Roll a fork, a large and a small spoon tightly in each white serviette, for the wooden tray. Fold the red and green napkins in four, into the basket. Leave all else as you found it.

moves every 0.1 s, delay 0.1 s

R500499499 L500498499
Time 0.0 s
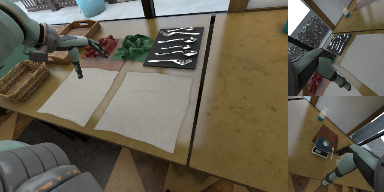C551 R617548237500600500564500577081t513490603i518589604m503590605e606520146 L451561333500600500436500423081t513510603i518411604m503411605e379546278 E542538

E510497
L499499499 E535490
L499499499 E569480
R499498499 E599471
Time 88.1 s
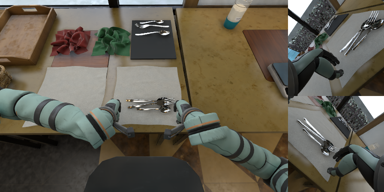C562 R537626296500600500498500600031t513518604i518561605m503561605e602612248 L481626296500600500502500400023t513477603i518443605m504440605e408580286 E500552

R500506496 L500506496
R500505497 L500505497
R500504499 L500504498
R500503499 L500503499
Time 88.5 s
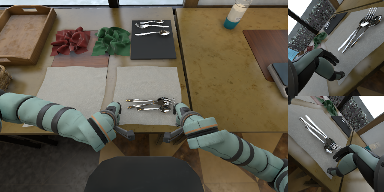C562 R537629295500600500498500600031t513517604i518561605m503560605e604611247 L481629295500600500502500400030t513482604i518440605m504439605e408582285 E500552

R500503499 L500503500
R500503499 L500503499
R500503499 L500503499
R500503499 L500503499
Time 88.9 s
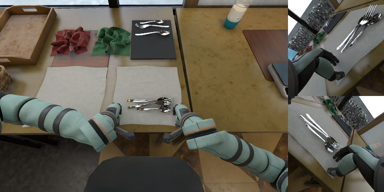C562 R537631295500600500498500600030t513517604i518561605m503560605e605610247 L481631295500600499502499400030t513482604i518440605m504439605e408582284 E500552

R500503500 L500503499
hold
hold
hold
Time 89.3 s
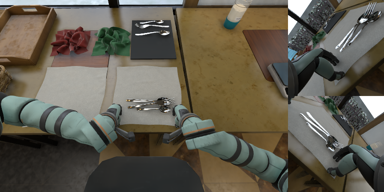C562 R537632295500600500498500600030t513517604i518561605m503560605e605610247 L481632295500600500502500400030t513482604i518440605m504439605e408583284 E500552

hold
hold
R499499499
R498499499
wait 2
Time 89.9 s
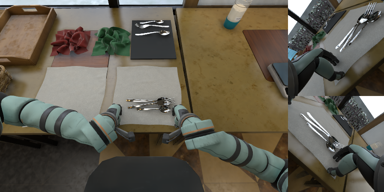C562 R537632295500600500498500600030t513517604i518561605m503560605e604610247 L481632295500600500502500400030t513482604i518440605m504439605e408583284 E500552

hold
R500499499 L501499499
R500500499 L501500499
R500502499 L500501499
R500502499
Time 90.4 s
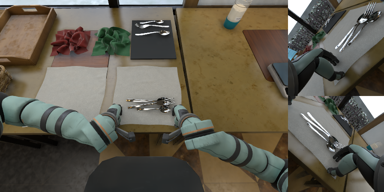C562 R537633295500600500498500600030t513517604i518561605m503560605e605610247 L481633295500600500502500400030t513482604i518440605m504439605e408583284 E500552

R500502499 L500501499
Rm500501500
Li500500501
L500501499500500500500
hold
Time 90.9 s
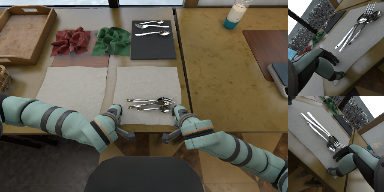C562 R537633295500600500498500600030t513518604i518561605m503561605e605610247 L481633295500600500502500400030t513482604i518440605m504439605e408583284 E500552

Ri500500501 Li500499500
hold
Rm500500501
Rt500501500
R500501499t500505500i500494500m500495500 Lt500496500i500504500m500504500
R500501499499500500500m500495500
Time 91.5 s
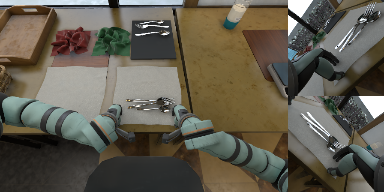C562 R537633295500600501498499600028t513519604i518560606m503560605e605610247 L481633295500600500502500400030t513482604i518440605m504440605e408583284 E500552

Rt500505500i500493500m500495500 Li500505500m500504500
R500501499t500504500i500493500m500495500 Lt500496500i500505500m500504500
Rt500504500i500494500m500495500 Lt500496500i500505500m500504500
Rt500504500i500493500m500495500 L499500499t500496500i500505500m500504500
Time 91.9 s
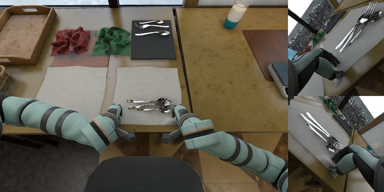C562 R537632295500600500498500600016t513524604i518552606m503553605e605610247 L481633295500600500502500400021t513478604i518445605m504445605e408583284 E500552

R500500499t500504500i500493499m500495500 Lt500496500i500505500m500504500
Rt500504500i500493499m500495500 L500501499t500496500i500505500m500504500
R500501499t500504500i500493499m500494500 L500501499t500496500i500505500m500504500
Rt500505500m500495500 Lt500495500i500505500m500505500
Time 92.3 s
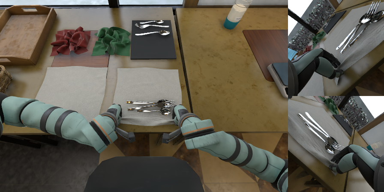C562 R537633295500600500498500600005t513529605i518545605m503547605e605610247 L481632295500600500502500400012t513475605i518451605m504450605e408583284 E500552

Rt500505500i500495499m500495500 Lt500495500i500505500m500505500
Rt500505500i500495499m500495500 Lt500494500i500505500m500505500
R500502500t500506500m500495500 Lt500493499i500506499m500505500
Rt500508498m500497499 Lt500492499i500506499m500505500
